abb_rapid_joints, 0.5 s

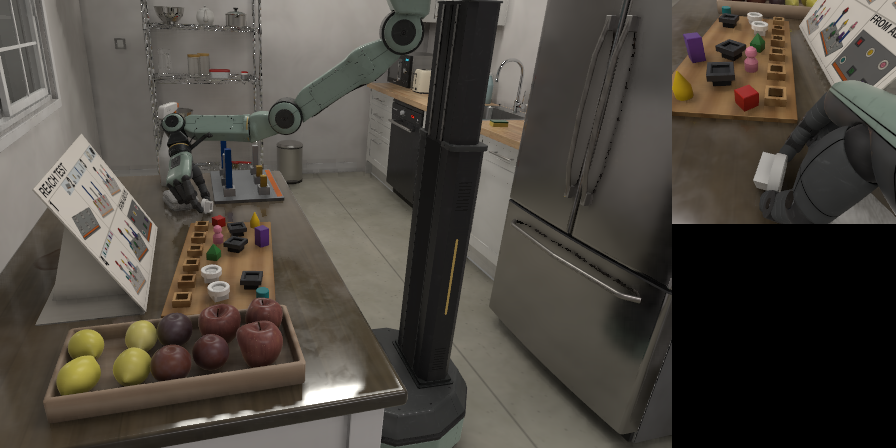R joints 14 47 41 43 -105 -67, 652 -1 942, -44 19 -88, 38 92 0, 21, tips 19 27 148, 20 83 149, 8 51 83, -14 48 74. Torso joints 720. Base. Camera 609 1398 1462, -23 -89 -39, -97 23 4
MoveAbsJ [14.3,46.9,41.0,42.6,-105.3,-66.9], vmax, fine, tool0;
g_MoveTo 20.9;
Set_thumb [19.4,27.4,148.4];
Set_index [19.8,83.3,149.5];
Set_middle [8.4,51.5,82.8];
Set_ring [-13.5,48.4,73.6];
Set_torso [719.8];
Set_base [0.0,0.0,0.0];

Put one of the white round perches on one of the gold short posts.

MoveAbsJ [14.0,42.0,56.3,42.9,-109.2,-62.8], vmax, fine, tool0;
g_MoveTo 6.1;
Set_thumb [20.6,44.5,144.9];
Set_index [21.9,67.0,145.7];
Set_middle [8.4,51.5,77.0];
Set_ring [-13.6,50.1,68.5];
